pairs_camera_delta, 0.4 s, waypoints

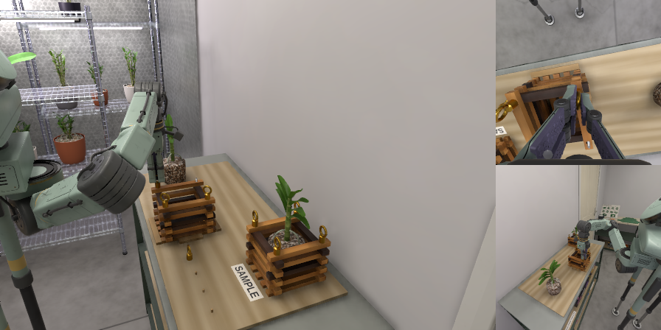R -272 33 1061, -2 91 41, -21 -41 89, 5. Base. Camera 1454, 2 -91 -41

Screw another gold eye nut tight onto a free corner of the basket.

position x=+0 y=+0 z=-1 rotation rx=-0.9 ry=+48.6 rz=+21.8 grip=-5 | base forward=+0 left=+0 turn_left=+0.0
